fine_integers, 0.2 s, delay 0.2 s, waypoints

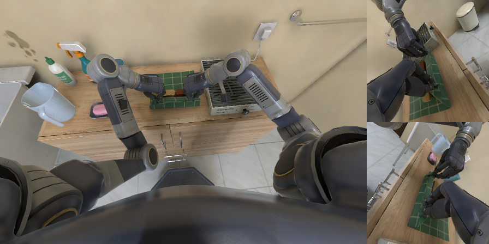R 450 -73 900, 15 5 -99, 9 99 6, 0, tips 16 36 125, 20 52 126, 5 49 127, -12 47 122, -27 49 109. L 452 70 907, 16 -5 -99, -11 99 -7, 0, tips 15 -39 125, 22 -52 126, 5 -49 126, -12 -47 122, -27 -49 110. Base. Head -5 64. Camera 94 -7 1395, 43 -4 -90, -9 -100 0
44963,-7291,89982,1465,29843,816,0,1555,3636,12545,2021,5216,12604,453,4919,12664,-1208,4721,12151,-2743,4934,10872,45231,6971,90711,-1699,29732,-884,0,1507,-3895,12484,2241,-5195,12620,457,-4910,12624,-1243,-4728,12188,-2710,-4898,10961,0,0,0,-887,11178

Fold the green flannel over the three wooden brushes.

51795,-7328,90072,1535,30692,879,0,1627,5511,11885,1962,4107,12210,482,4236,12316,-1206,4752,12145,-2745,4929,10873,52469,7332,90726,-1747,29749,-840,19,1635,-5562,11871,2034,-4035,12181,485,-4261,12278,-1244,-4724,12189,-2795,-4977,10958,-3,-3,7,-940,11170
